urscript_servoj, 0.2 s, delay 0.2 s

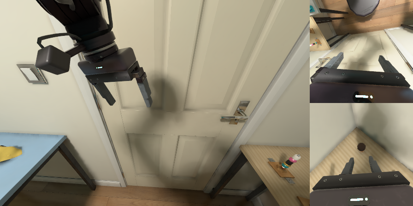R joints 21 118 -68 72 -23 20 -48, 264 -855 89, 31 -43 -85, -81 -59 0, 46. L joints 161 25 -109 99 -71 61 147, 387 24 406, 13 -25 -96, 45 88 -17, 110. Torso joints 597. Base. Camera 142 -16 550, 84 -11 -53, -13 -99 0
servoj([0.3638, 2.0668, -1.1927, 1.2516, -0.4097, 0.3469, -0.8403]) # right
rq_move(149) # right
servoj([2.8039, 0.4360, -1.9084, 1.7222, -1.2431, 1.0666, 2.5730]) # left
rq_move(0) # left
set_torso([0.597])
set_base([0.000, 0.000, 0.0000])

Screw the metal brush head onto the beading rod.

servoj([0.3539, 2.0454, -1.1922, 1.2117, -0.4019, 0.3682, -0.8554]) # right
